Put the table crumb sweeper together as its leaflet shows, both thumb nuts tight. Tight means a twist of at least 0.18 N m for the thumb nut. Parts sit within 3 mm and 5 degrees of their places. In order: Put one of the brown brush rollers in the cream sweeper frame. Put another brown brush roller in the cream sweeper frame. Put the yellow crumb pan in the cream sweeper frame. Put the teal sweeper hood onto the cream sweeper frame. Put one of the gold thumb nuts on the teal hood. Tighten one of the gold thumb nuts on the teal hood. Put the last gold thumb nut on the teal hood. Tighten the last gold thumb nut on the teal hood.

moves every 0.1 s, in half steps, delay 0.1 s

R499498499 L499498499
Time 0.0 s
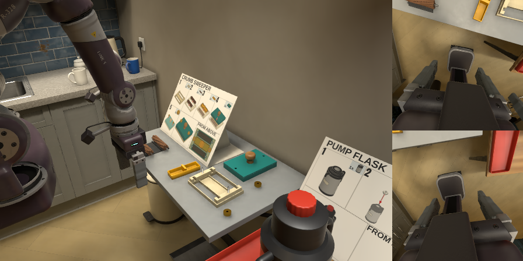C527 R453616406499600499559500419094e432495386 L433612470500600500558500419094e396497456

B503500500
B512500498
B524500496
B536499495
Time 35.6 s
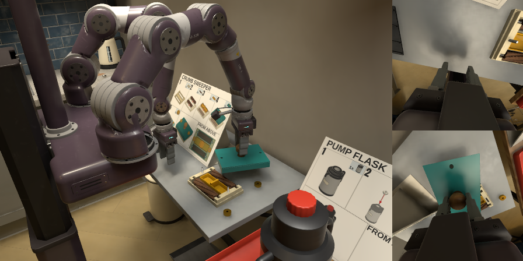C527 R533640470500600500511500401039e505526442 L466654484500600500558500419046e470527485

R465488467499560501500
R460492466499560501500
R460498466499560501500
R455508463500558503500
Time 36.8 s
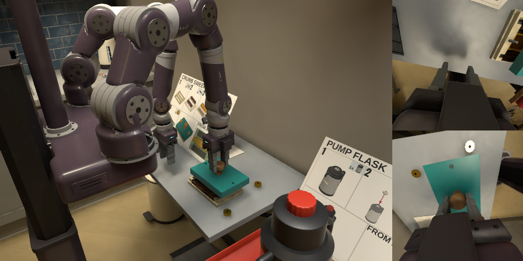C527 R512645452498600500419499441039e499520438 L466654484500600500558500419046e470527485

hold
R497498500
hold
hold
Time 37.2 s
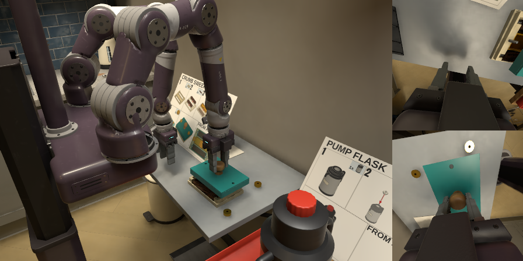C527 R512645452498600500419499441039e499520438 L466654484500600500558500419046e470527485

hold
R490500512
R481502526
R479512527499500499500
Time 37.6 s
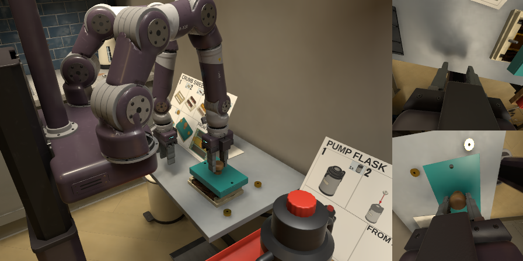C527 R510645455498600500419499441039e497521440 L466654484500600500558500419046e470527485

R485520519
R493524510501500499500
R497520503
R499512499
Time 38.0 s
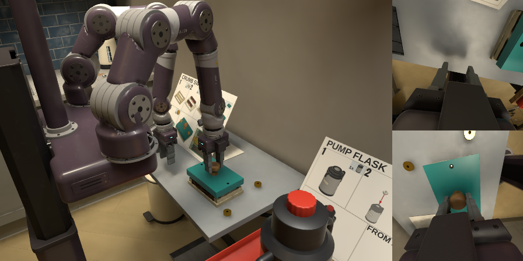C527 R509649458499600499419499441039e497524443 L466654484500600500558500419046e470527485

hold
hold
hold
hold
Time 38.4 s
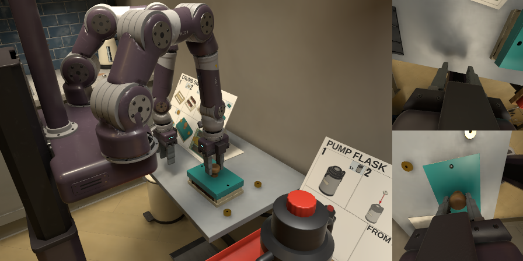C527 R509651458499600500419499441039e497526443 L466654484500600500558500419046e470527485

R500500500
R500504500
R500508500
R499510499
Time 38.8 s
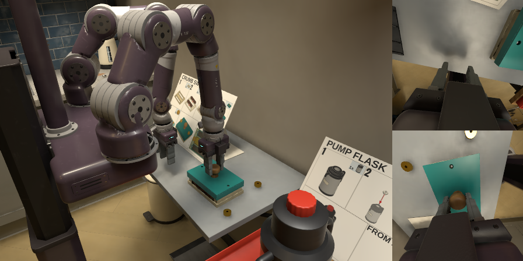C527 R509652458499600500419499441039e498527444 L466654484500600500558500419046e470527485

R499510499
R499508499
R497508500
R497510500
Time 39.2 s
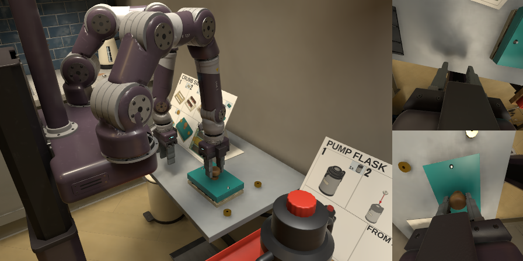C527 R509654458499600500419499441039e498529444 L466654484500600500558500419046e470527485

R499510499
R499506499
R500506500
R499498499
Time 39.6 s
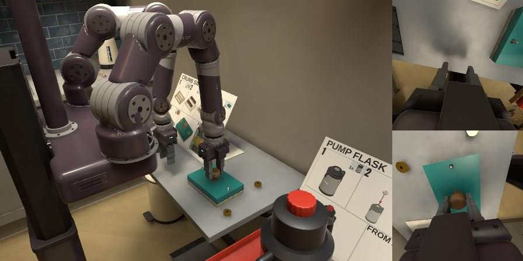C527 R509655458499600499419499441039e498530445 L466654484500600500558500419046e470527485

hold
hold
hold
hold
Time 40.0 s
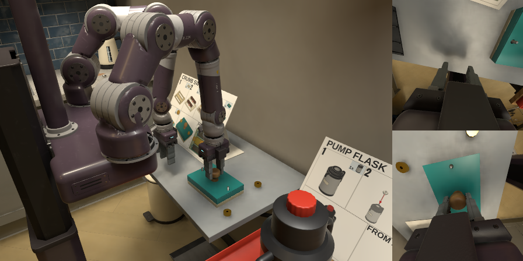C527 R509655458499600500419499441039e498530445 L466654484500600500558500419046e470527485

hold
R499498501500500500510
R500498500500500500507
hold
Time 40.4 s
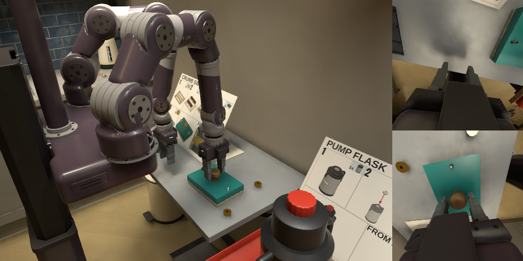C527 R509655458499600499419499441046e498530445 L466654484500600500558500419046e470527485

hold
R499494499 L503498497500506497500
R500472500 L519496491503526489500
R510450499 L537494485505546482500
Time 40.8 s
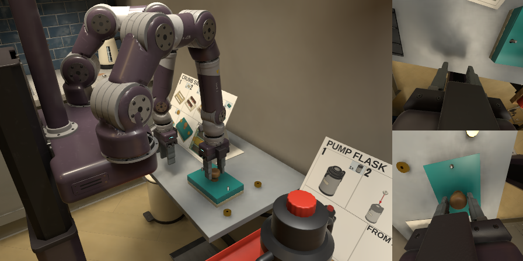C527 R509653458499600500419499441046e498528444 L467653483503600500552499415046e470527484

R535436497 L547492481508556476500
R565438497 L550492478510558475500
R593466498500498500500 L548494478511558476500
R608500499500494500500 L549494479511558476500
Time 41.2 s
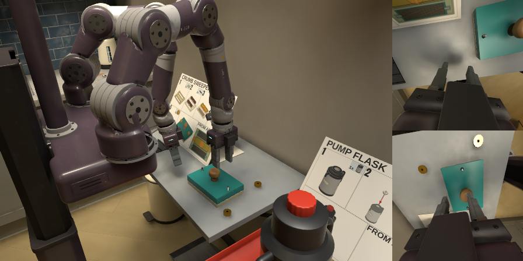C527 R521642458499600500420499441046e502521438 L478652479520598502513500401046e470527479

R602532499499490499500 L550492481514556476500
R588550501499488499500 L549492479515554475500
R569554499500488497500 L545492478518554475500
R557548497500490497500 L543490479519554474500
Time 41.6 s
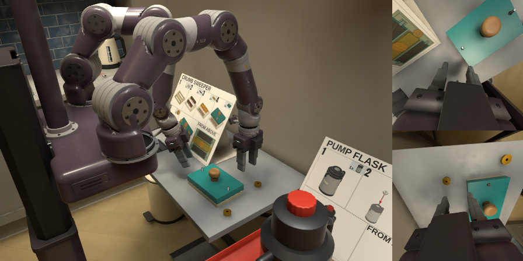C527 R540651458498600500424499435046e513533437 L488651475537593501473512404046e470529475

R544540498500492497500 L542490480521550475500
R530530500500494497500 L538492482519544480500
R516516499 L530494486516534482500
L519494491512524486500
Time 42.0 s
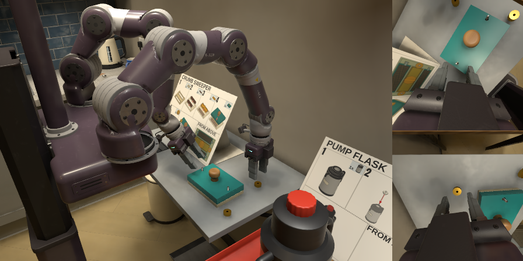C527 R547658458499600500427499431046e517541437 L497650471551586499448530420046e471531472

L509496495
L501498499
hold
hold
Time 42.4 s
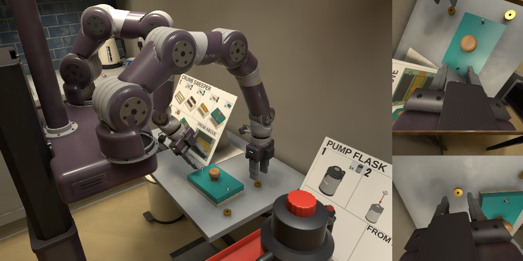C527 R547658458500600500427500431046e517541437 L498649471553585499445534424046e471532472

hold
R497514500500504500500 L500508503500502500500
R496530501500506500500 L501516507
R494540500 L500522506
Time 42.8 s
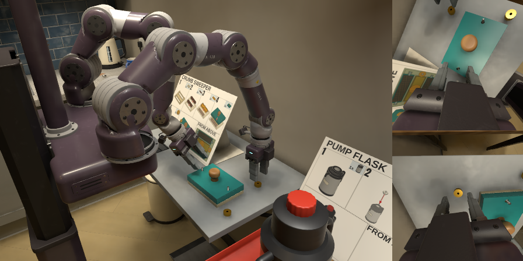C527 R547661458499600500426499433046e518544437 L498651471553585498444533424046e472534473

R497540500501502499500 L500520503499500499500
R499534499 L497514500
R500524500
R497512500 L497498500
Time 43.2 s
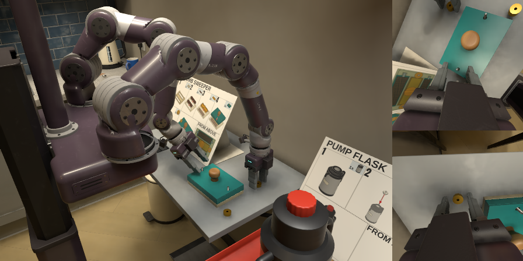C527 R547668458500600500425500434046e518549438 L499654472553584498444533424046e473537473

hold
hold
hold
R499498499500500500469
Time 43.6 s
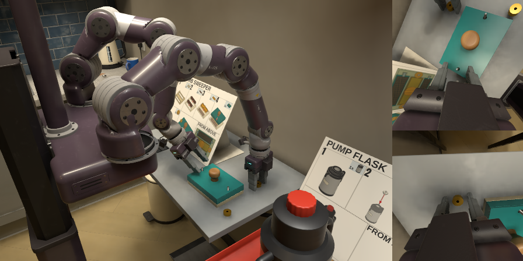C527 R547669458500600500425500434046e518551438 L499654472553584498444533424046e473537473

hold
hold
hold
R497494500
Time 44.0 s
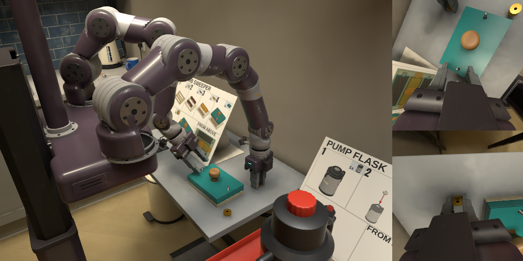C527 R547669458500600500425500434024e519551438 L499654472553584498444533424046e473537473

R497472500
R494450497500498500500
R489438491500484500500
R481442485500466500500
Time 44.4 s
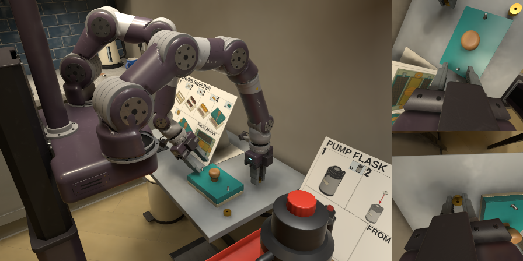C527 R546663457500600501426501432024e518546437 L499654472553585498444533424046e473537473

R477452481499452501500
R471462478497444500500
R468470475497440500500
R464472476499440501500
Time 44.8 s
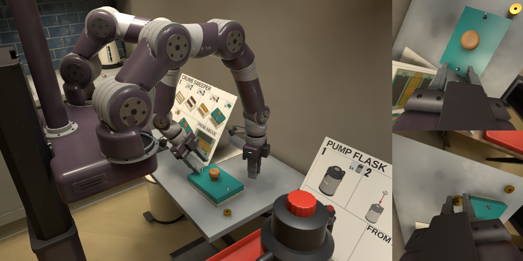C527 R541653453500600500459500409024e514533434 L499654472553585498444533424046e473537473

R461476476499440501500
R457482477500440500500
R458490481500440500500
R460498486499440501500
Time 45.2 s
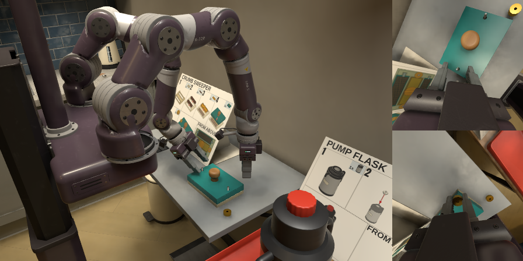C527 R532649448500600501502501400024e511527432 L499654472553584498444533424046e473537473

R462504489497440500500
R462510491499442499500
R466510493500446500500
R469510493499452501500
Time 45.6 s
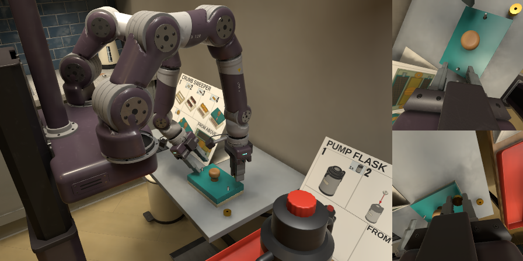C527 R526651446500600500539500408024e509526433 L499654472553585498444533424046e473537474

R476508495500462500500
R483506496500472500500
R489502497500484500500
hold
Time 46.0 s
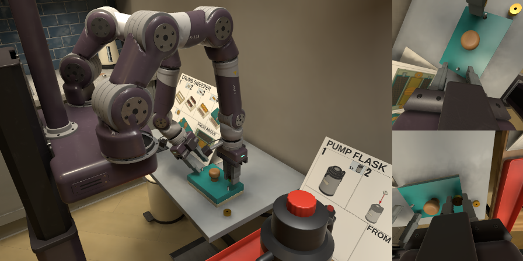C527 R522653445500600500561500421024e508527434 L499654472553584498444533424046e473537473

hold
hold
hold
R497498500
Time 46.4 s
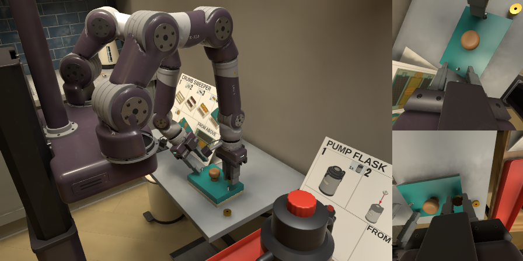C527 R522653445500600500561500421024e508527434 L499654472553584498444533424046e473537473

R492500497
R489502494
R489504494
R492504494
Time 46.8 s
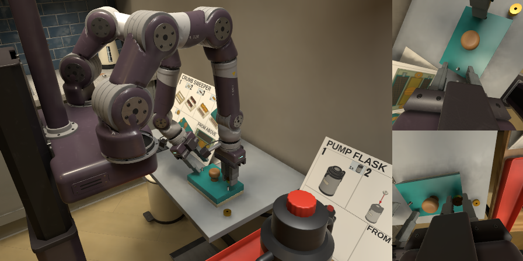C527 R520653444500600500561500421024e507527434 L499654472553584498444533424046e473537473

R489504494
R490504495
R493506495
R494510497
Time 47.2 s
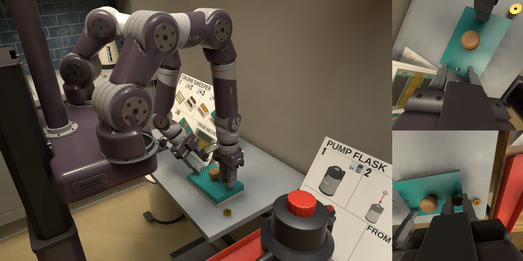C527 R519654443500600500561500421024e507528434 L499654472553584498444533424046e473537473

R496510498
R499510501
R500508500
R499498499
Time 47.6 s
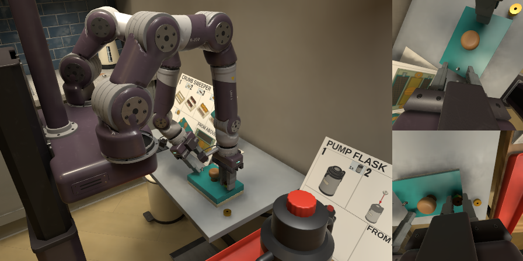C527 R518656443500600500561500421024e508530435 L498654472553584498444533424046e473537473

hold
R500498500
R499498501
hold
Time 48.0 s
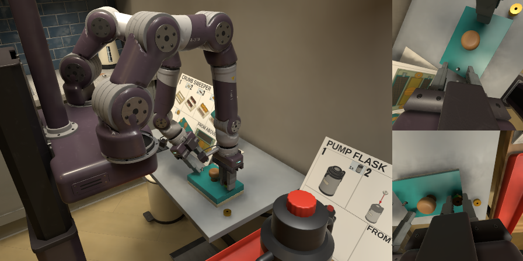C527 R519656443500600500561500421024e508530435 L499654472553585498444533424046e473537474

hold
hold
R500500500
R500502500
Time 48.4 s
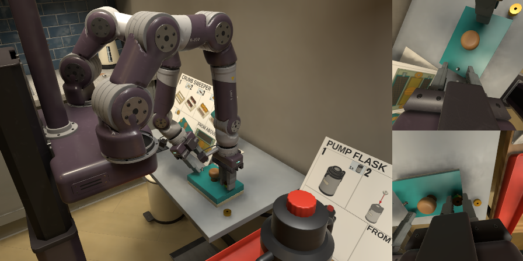C527 R519656443500600500561500421024e508530435 L499654472553584498444533424046e473537473

R499502499
R497502500
R497502500
R497502500
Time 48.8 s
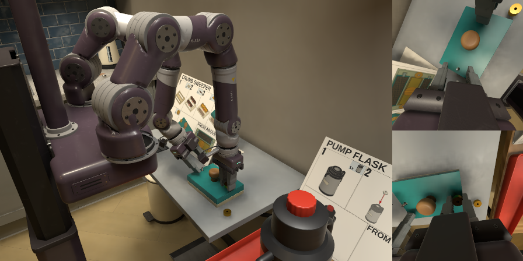C527 R519657443500600500561500421024e508531435 L499654472553584498444533424046e473537473

R497502500
R497502500
R497504500
hold
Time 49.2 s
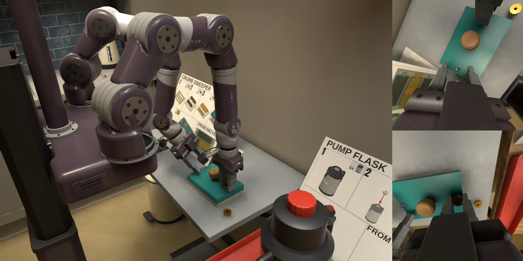C527 R519658443500600500561500421024e508532435 L499654472553584498444533424046e473537473

R499502499
R500502500
hold
R500504500
